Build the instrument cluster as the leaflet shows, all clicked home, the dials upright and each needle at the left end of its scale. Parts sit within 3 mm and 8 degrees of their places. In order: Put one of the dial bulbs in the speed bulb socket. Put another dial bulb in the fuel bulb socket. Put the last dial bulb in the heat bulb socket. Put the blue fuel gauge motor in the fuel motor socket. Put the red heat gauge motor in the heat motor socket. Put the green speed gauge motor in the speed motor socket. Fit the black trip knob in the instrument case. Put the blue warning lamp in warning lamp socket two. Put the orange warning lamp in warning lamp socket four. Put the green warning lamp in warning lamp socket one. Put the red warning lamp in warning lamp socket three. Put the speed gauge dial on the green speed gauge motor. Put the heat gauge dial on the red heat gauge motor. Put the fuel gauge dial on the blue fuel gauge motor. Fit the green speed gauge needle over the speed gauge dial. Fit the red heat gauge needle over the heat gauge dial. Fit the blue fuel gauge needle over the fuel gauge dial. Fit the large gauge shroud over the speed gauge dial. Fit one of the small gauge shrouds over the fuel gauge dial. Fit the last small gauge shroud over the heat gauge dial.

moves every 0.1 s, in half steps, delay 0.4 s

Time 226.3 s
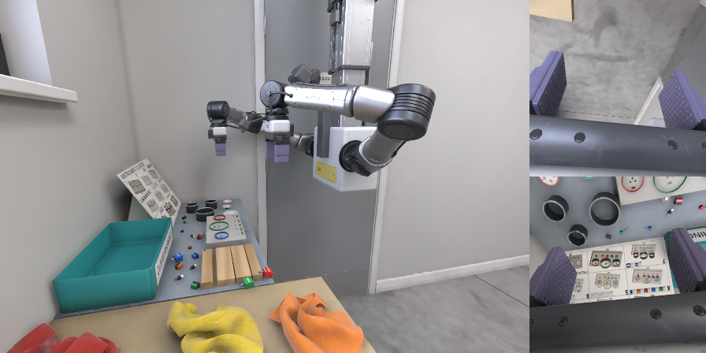C513 R453534508500600500522500402094e483502582 L509529428499600500478500598094e580497391

hold
R500496500 L500496500
R500484500e500484500 L500484500e500484500
R500468500e500468500 L500468500e500466500
R500452500e500454500 L500452500e500454500
R500446500e501452498 L500446500e499452502
R500448500e501452498 L500448500e499454502
R500454500e501454498 L500454500e500456500
R500458500e500456500 L500458500e500458500
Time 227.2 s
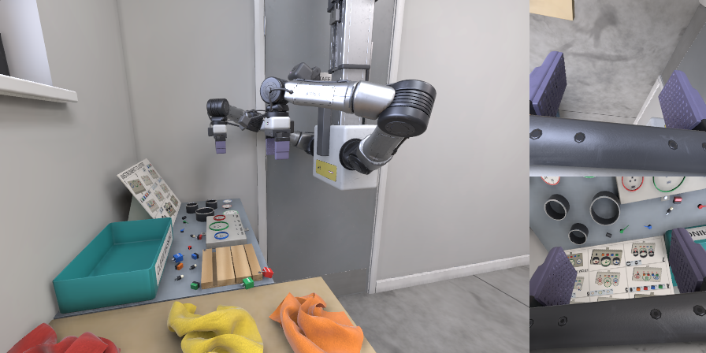C513 R453530508500600500522500402094e484496582 L509524428499600500478500598094e580491391

R500458500e500458500 L500460500e500458500
R500458500e500460500 L500460500e500458500
R500458500e500458500 L500458500e500458500
R500460500e500458500 L500458500e500458500
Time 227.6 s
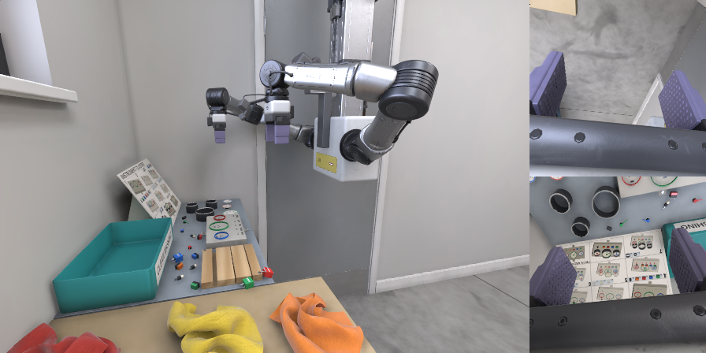C513 R453519508500600500522500402094e484487582 L509514428499600500478500598094e580482391

R500466500e500460500 L500464500e501460498
R500476500e498468501 L500476500e501468498
hold
hold
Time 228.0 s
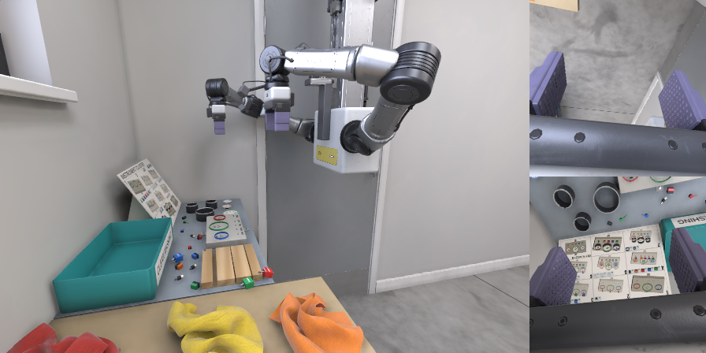C513 R453512508500600500522500402094e484480582 L509506428499600500478500598094e580476391

hold
hold
hold
B500503500
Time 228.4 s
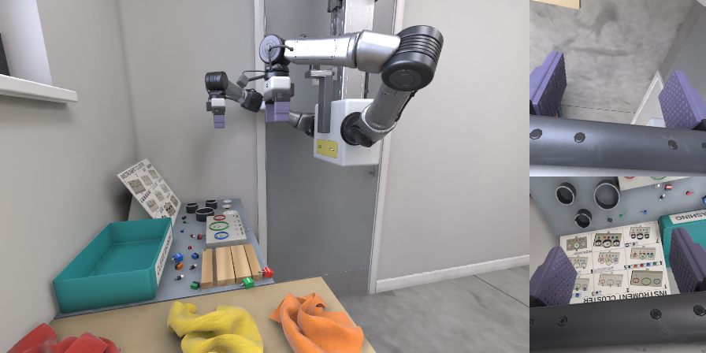C513 R452507508500600500522500402094e483474583 L509501428499600500478500598094e580469391

B500513500
B500529500
B500544500
B500553500
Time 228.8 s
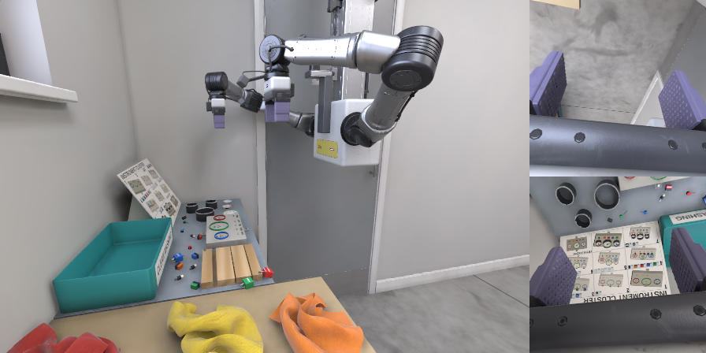C513 R453507508500600500522500402094e484474582 L509501428499600500478500598094e581469391

B500554501
B500547501
B500533500
B500516499
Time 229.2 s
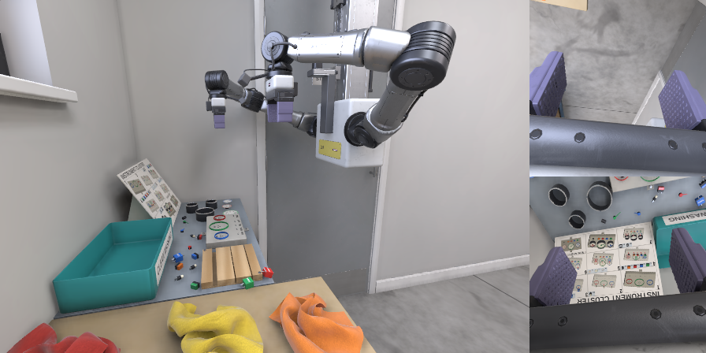C513 R455506499500600500522500402094e486474573 L511501419499600500478500598094e583469381

hold
hold
hold
hold
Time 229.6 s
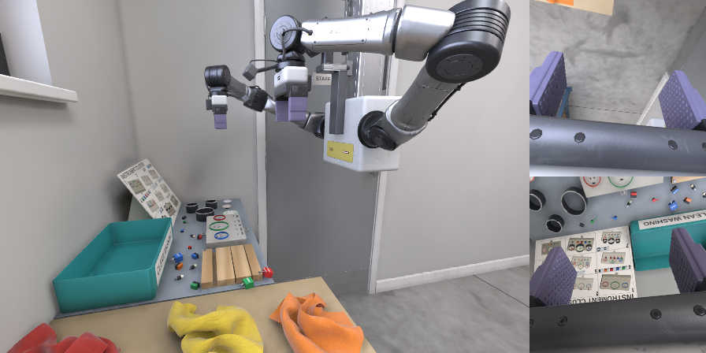C513 R459507478500600500522500402094e490474552 L516501398499600500478500598094e587469361

hold
hold
L491514503500510500460
L477530506498522501460
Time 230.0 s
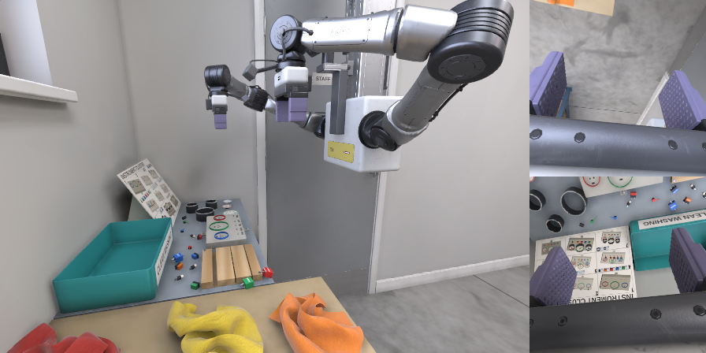C513 R459506479500600500522500402094e490474553 L516501399499600500478500598094e587469362

L455558510498540501460
L437580515496556501500
L426598518496568501460e431516515
L422604519495574503460e426520518
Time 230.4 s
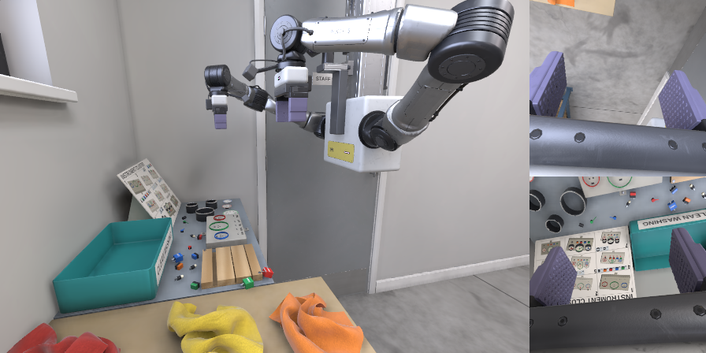C513 R459507479500600500522500402094e490474553 L514503399499600500483500598094e585470362

L422604519493574502460e423526521
L422604519494574500460e417532526
L419604520494574500500e416536529
L419604520494574500500e417540534
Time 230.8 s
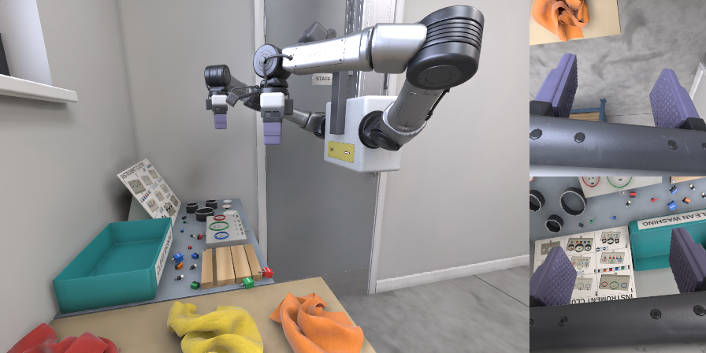C513 R459507479500600500522500402094e490474553 L504517402499600498516502599069e576472363

L419606520492574500500e418546538
L422606519492574498500e421552541
L422604519492574498500e424554546
L420602518490574497500
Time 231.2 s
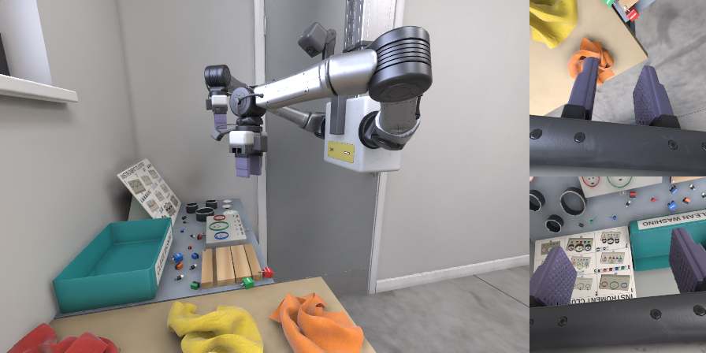C513 R459506479500600500522500402094e490474553 L488538405497600495563506577033e559479368

L419604520490574497500
L419604520490574497500
L420604518490574497500e435574571
L422602519489572495500
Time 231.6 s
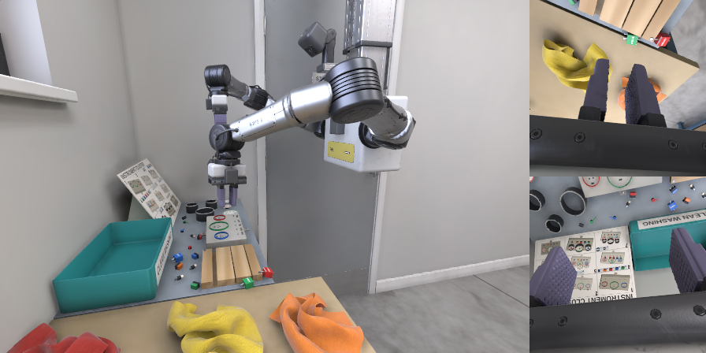C513 R459506479500600500522500402094e490474553 L471560409495600492594508535020e543489376

L430594517491564495500
L445582515493552496500
L467556507494532498500
L482534503496514501500
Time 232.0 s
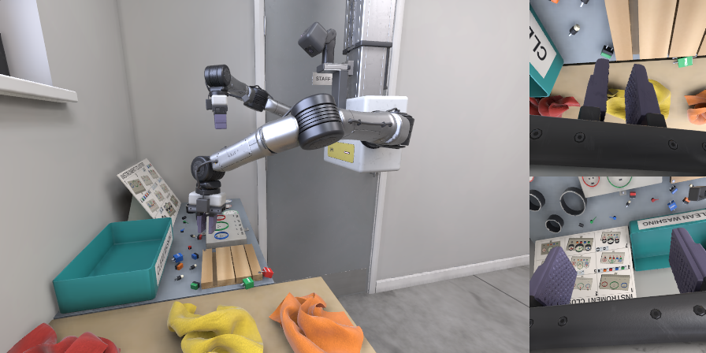C513 R459506479500600500522500402094e490474553 L453584413493599488597504476020e525508393

hold
hold
hold
hold
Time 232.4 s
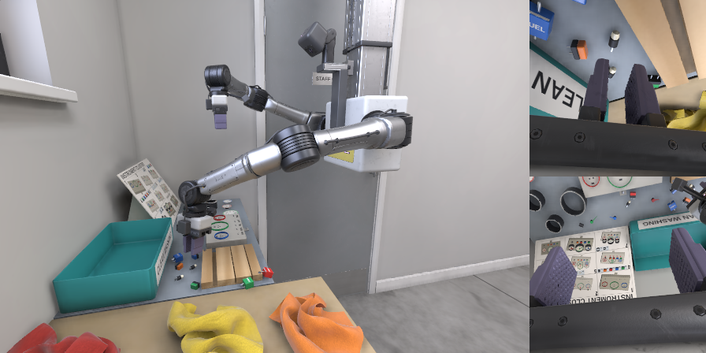C513 R459507479500600500522500402094e490474553 L444599415492599485585499447020e520520404

L494514492502502501500
L488528484502504501500
L487542481
L488546484500502500500
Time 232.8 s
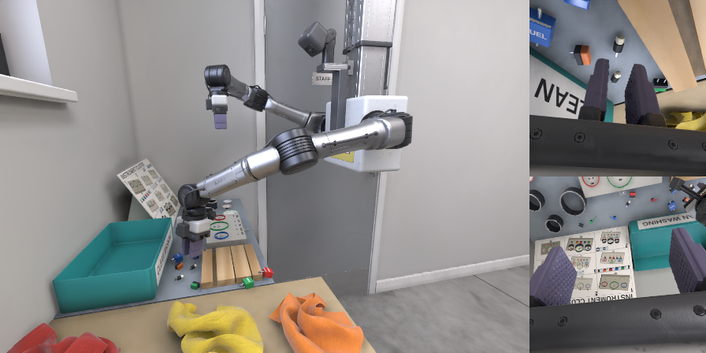C513 R459507479500600500522500402094e490474553 L443599415491598485585500447020e519520404

L492540491
L497524497499502502480
L498510499
hold
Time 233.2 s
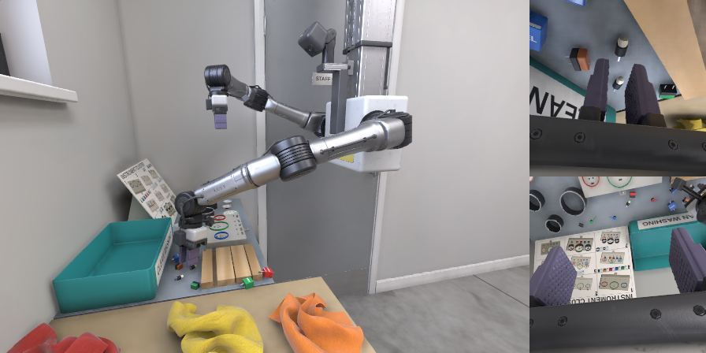C513 R459506479500600500522500402094e490474553 L441606412491599486584500445020e519525406

hold
hold
hold
hold
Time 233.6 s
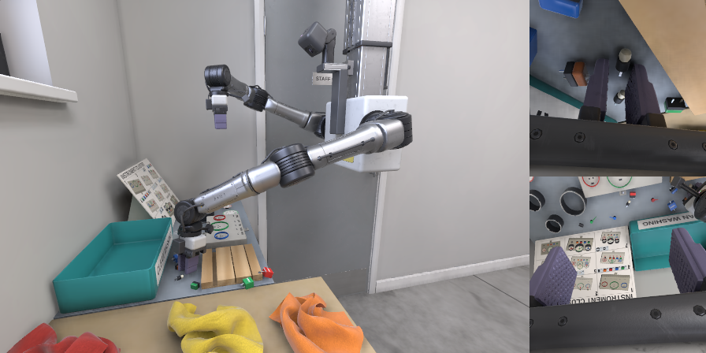C513 R459506479500600500522500402094e490474553 L440610411490598486583501444020e519530410

hold
R497516497494490498460 L500492500
R491536495488476499460 L499482502
R482570490477454500460 L502468509506494500500e501472484
R474594484466434501500 L503458524516488501500e500464477
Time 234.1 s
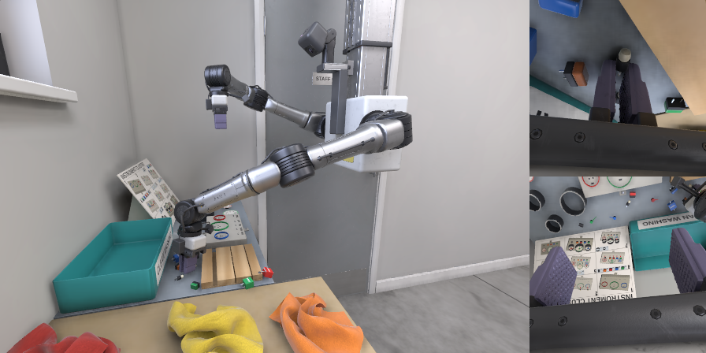C513 R459506479500600500522500402094e490474553 L440610412490598486583501444009e519530410

R468616480459422505500 L505456554533474501500
R468620480455418512460 L509458584551462503500
R470624483453418519460e487614536 L512462608565450498500
R470624483451420523460e496616528 L515462619573446492500
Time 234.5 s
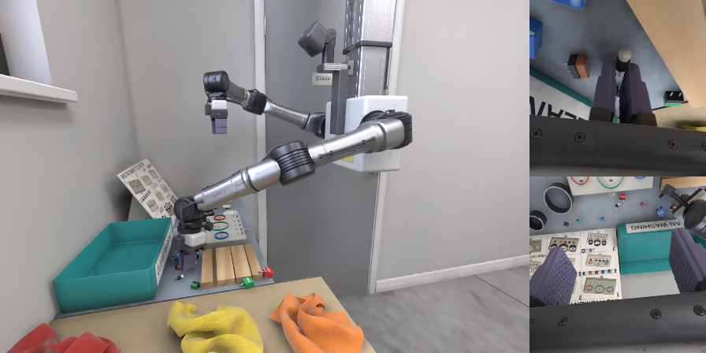C513 R457513478501600492538492408094e488480556 L440607412490599487584501446009e519527408

R468622482450424529461e503616520 L513462625577446485500
R468620482448428535500e509616511 L512460620577450481500
R470612481451436538500e515610498 L511460605567458478500
R475600478458448536500 L507462590554468479500
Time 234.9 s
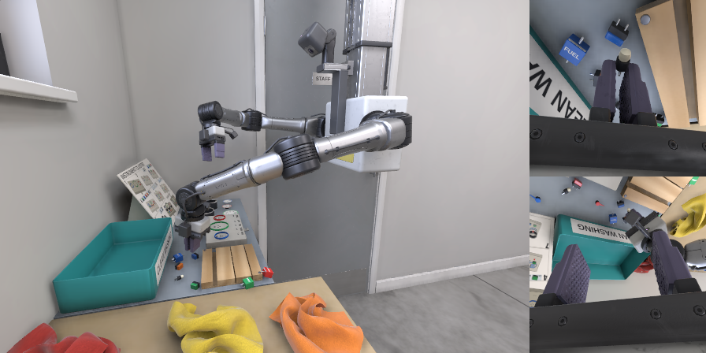C513 R450541473509592461586473456054e483509564 L442597430488597522596517477009e522524400

R485576475472466525500 L501472559533482487500
R495554476485482514500 L501484534516492494500
R500528479494492507500 L500492513
R502516486
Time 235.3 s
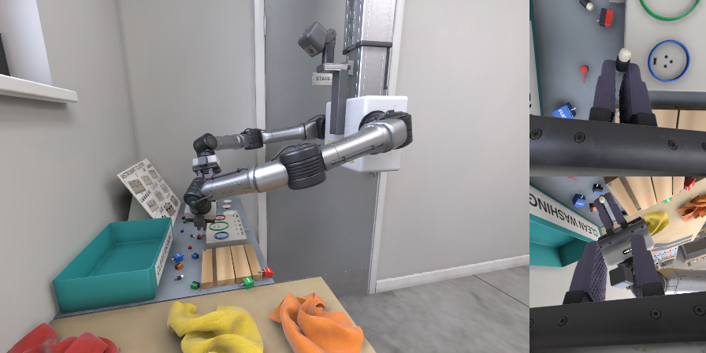C513 R445562470514578439599486504023e485526565 L444590451485580558599509513009e524529398

R500506494 L498500499500500500500
hold
hold
hold
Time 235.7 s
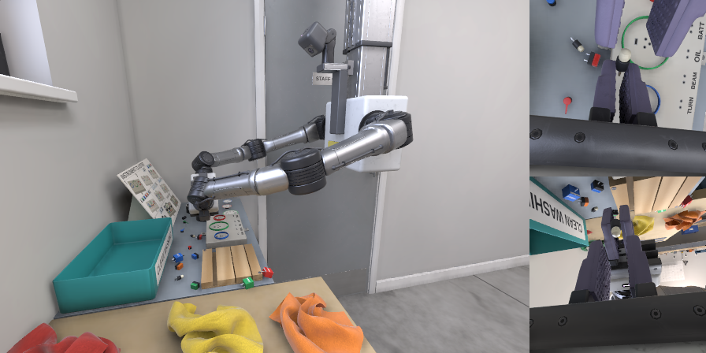C513 R443574465516571431597500522020e488537560 L444585460484571569597500522009e525532399

R502506492
R504512487
R505516485
R503512488500502500480
R502506494
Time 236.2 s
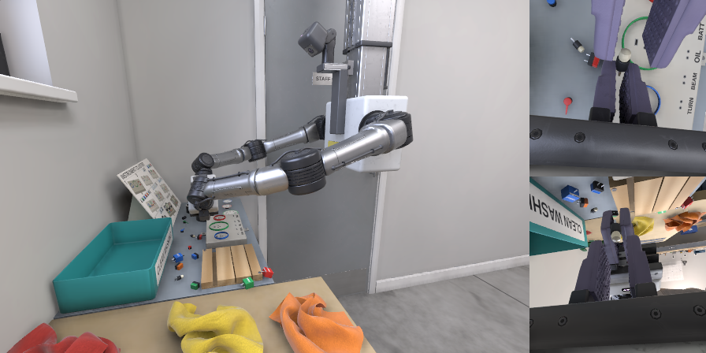C513 R443575464516571431597500522020e488538559 L444586460484571569597500522009e525532399

R501502498
hold
hold
hold
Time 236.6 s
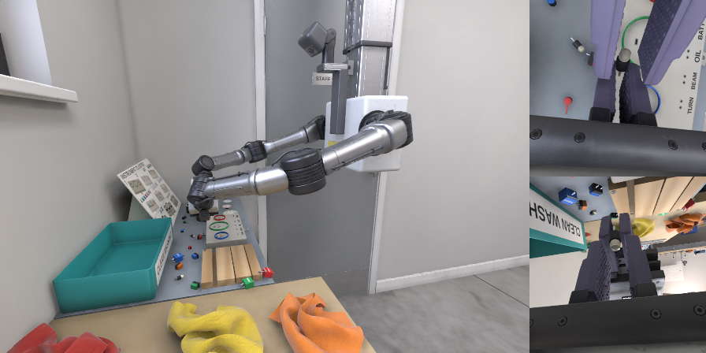C513 R444578462516571431598500522020e488539557 L444586460484571569597500522009e525532399

hold
hold
L500500500500500500511
hold
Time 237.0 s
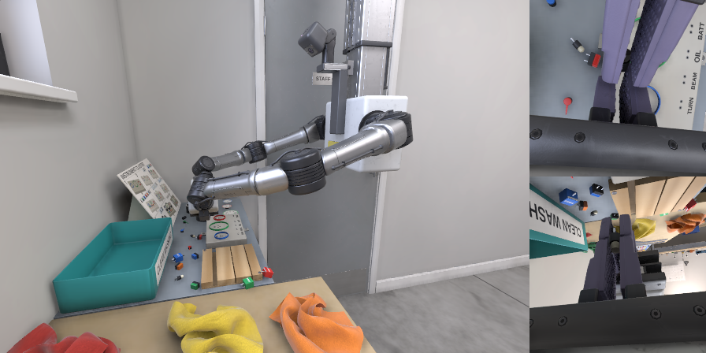C513 R444578461515571431598500522008e488539556 L444586460484571569598500522009e525532399

hold
hold
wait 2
R501504504506500502500 L502498494
R505514510515500505500 L505496485
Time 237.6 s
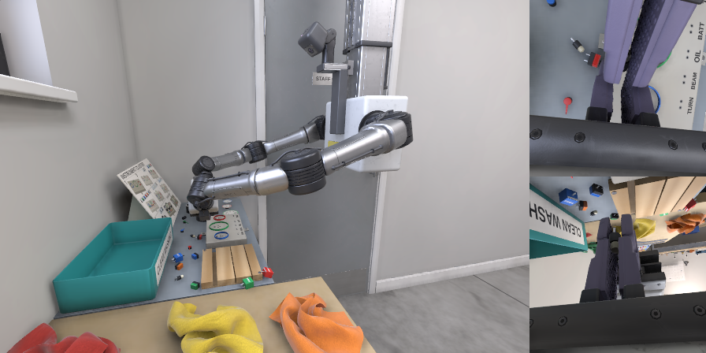C513 R444578461515571431598500522007e488539556 L444585460484571569598500522020e525532399

R510528522533498508500 L504496464495502503500e508484479
R518546539555500512500 L504496438485508508500
R519554547567500514500e488452484 L498504416468518518500
R517558547565500513500e491460472 L492516402447532530500
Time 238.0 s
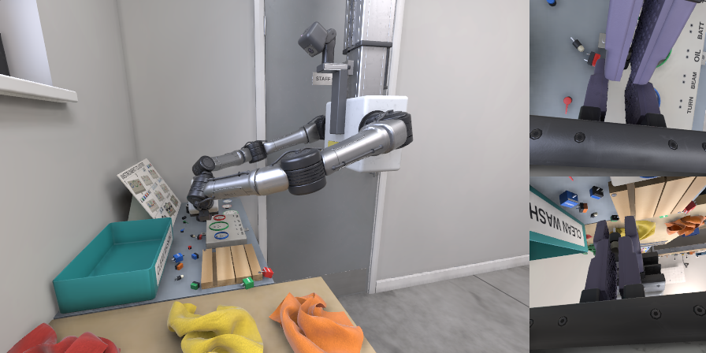C513 R444579462515573433598500522007e488539557 L444585459484571569598500522020e525532399

R512550537549500510500 L484526391429546535500
R508542521529500507500 L480530386419554532500
R503528511513500504500 L478530383417558526500e483462516
R501520502 L478528383415562519500e479468523
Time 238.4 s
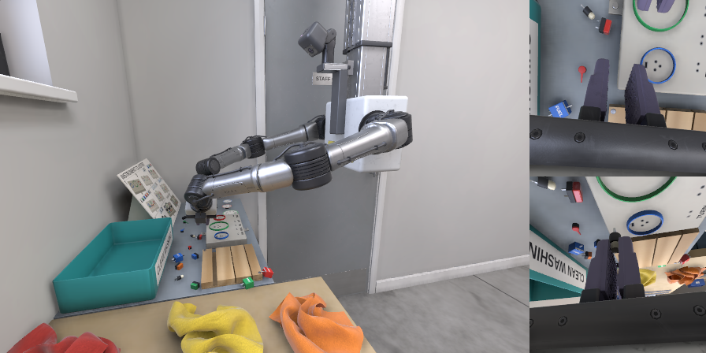C513 R448588470508593465598500522007e486532556 L445586446483580558599511513020e527528394

R500510500 L478526389417558511500e479482527
L483528403428550504500e483494528
L487528430446536499500
L493522460469520499500
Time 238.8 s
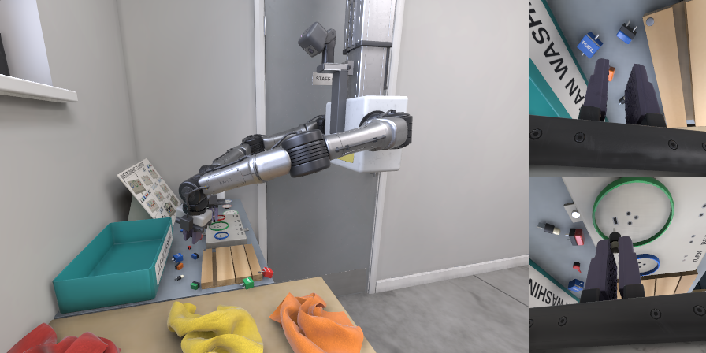C513 R449596474503599483598501522007e486531551 L440592419479597509587523457020e524518395

L496518484486508498500
R500500500
hold
hold
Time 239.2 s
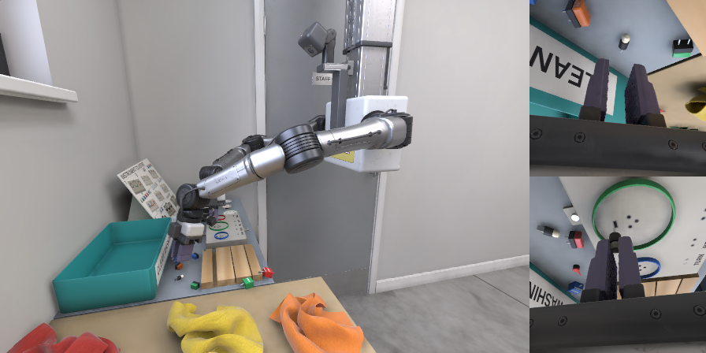C513 R449597474503598483598501522007e486531551 L438597405476595478572502431020e522518399

hold
R500502500
R501504498
R501508496500496500500
R502510499500490500500
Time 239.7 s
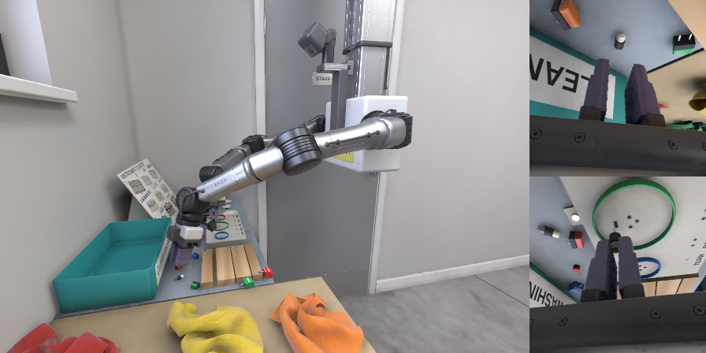C513 R449597474503598483598501522007e486531551 L438599404477594476571499429020e521520401

R502512501500486500500
R502512501500484500500
R502512501500488500500
R500508500500504500500
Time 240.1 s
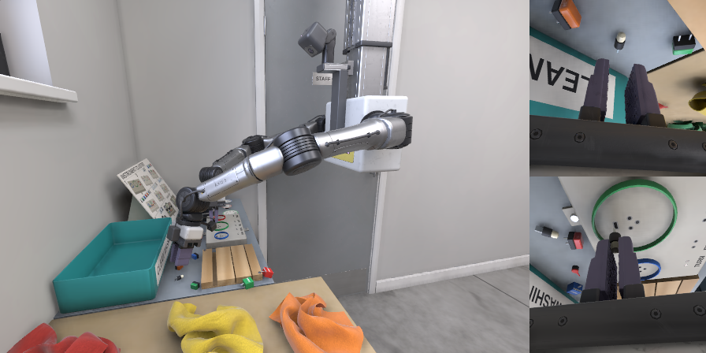C513 R449598473504598483597501525007e487532550 L438599404477594476571499429020e521520401

R498508499500518500500
R498510499500526500500
R498510499500526500500
R498512499500524500500
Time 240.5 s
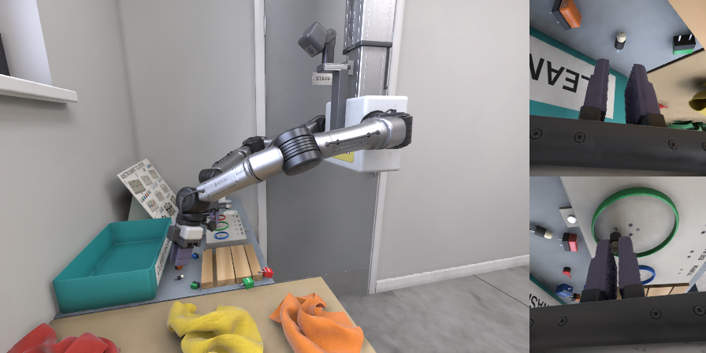C513 R449600474505598483595501532007e487533549 L438599404476594476571499429020e521520401

R500512500
R502514501499494502500
R506518502499480502500
R506522502500484500500
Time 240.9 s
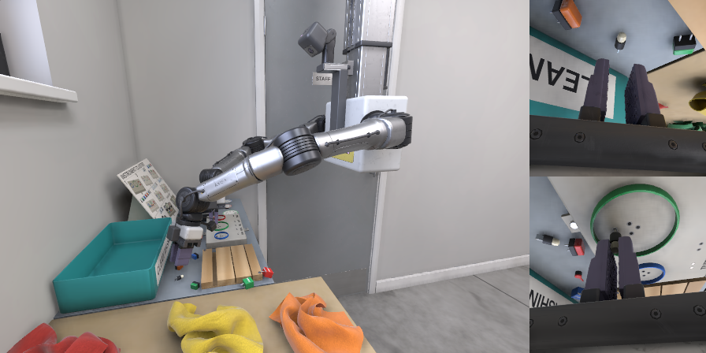C513 R449600473502598483599500514007e487533550 L438599404476594476571499429020e521520401

R506526502
R508528502
R510530503
R511530505
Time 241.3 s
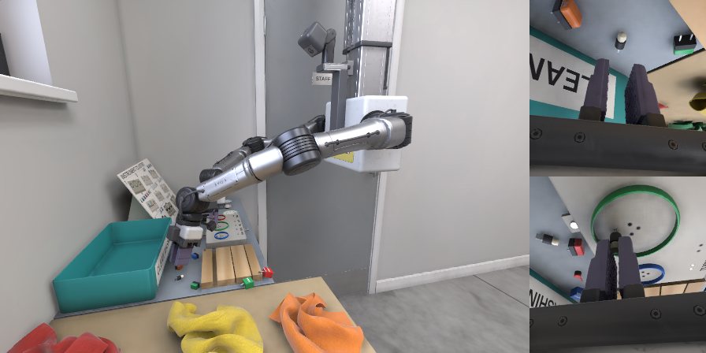C513 R449600474503598483598501521007e487533550 L437599404476594476571499429020e521520401

R511534505e502510499
R513538506
R513542506
R515546506
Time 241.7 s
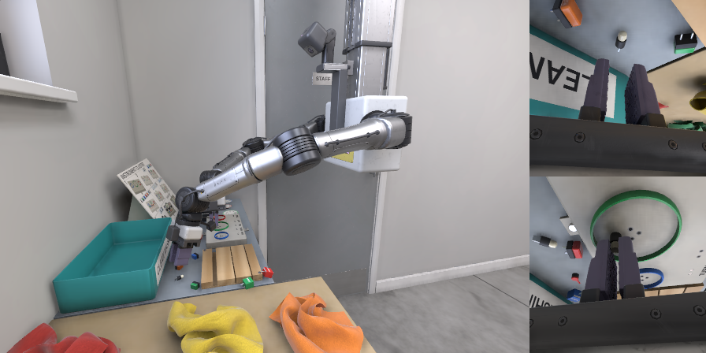C513 R449601474502599483598501522007e487534550 L437598404476594476571500429020e521520401

R506502502500500500500
hold
hold
hold
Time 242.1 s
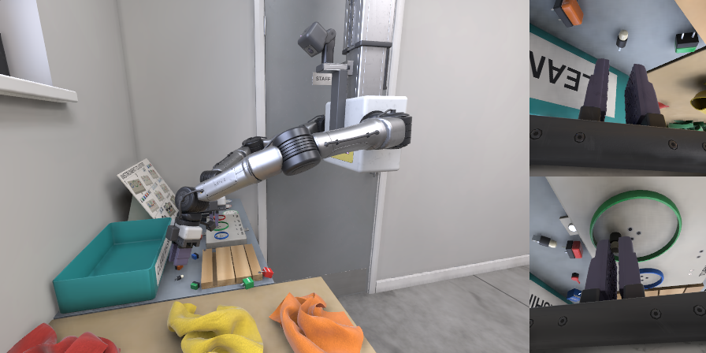C513 R449601474502599483598502522007e487533550 L437598404476594476571500429020e521520401

hold
hold
R502500501500500500500
hold
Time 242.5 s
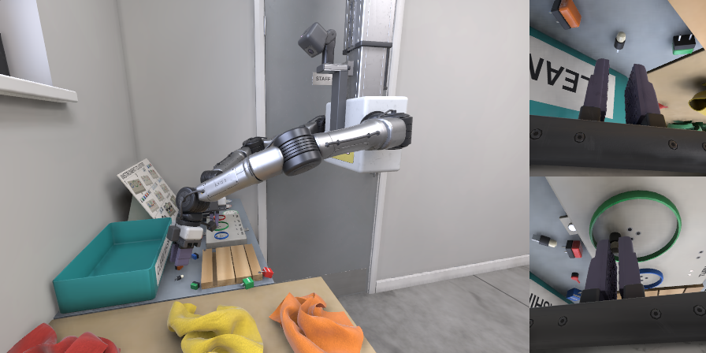C513 R449601474502598483598502522007e487534550 L438598404476594476571499429020e521520401

hold
hold
R500500500
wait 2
L500502500
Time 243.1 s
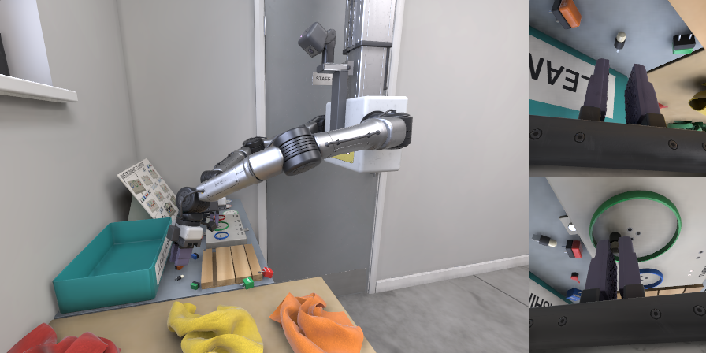C513 R449601474502598483598502522007e487534550 L438599404477594476571499429020e521520401

hold
R500500500500500500512 L499506498497500503500
L492516491490502512500
L489530488485502516500
L488544490484502518500e502534509
L492544491487502515500e502542507
L495534494493500508500e502530509
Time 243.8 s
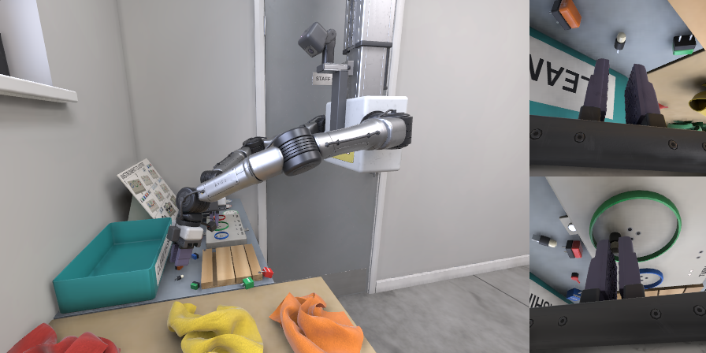C513 R449601474502598483598502522007e487534550 L438599403476594475571500429020e521520401

L497516497497500503480e500512508
L498506499e499506504
hold
hold
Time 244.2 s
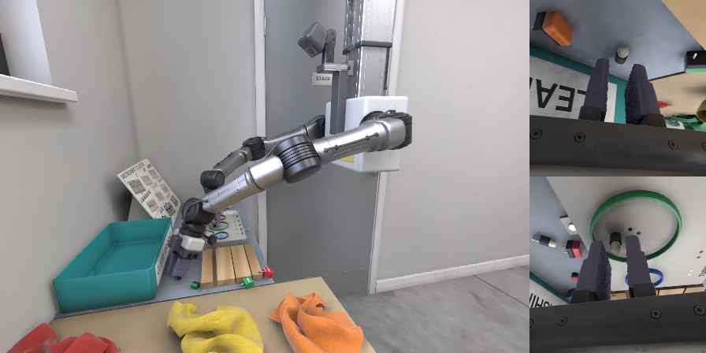C513 R449601474502598483598502522019e487534550 L436607401465587466570500428020e521527403

hold
hold
hold
hold
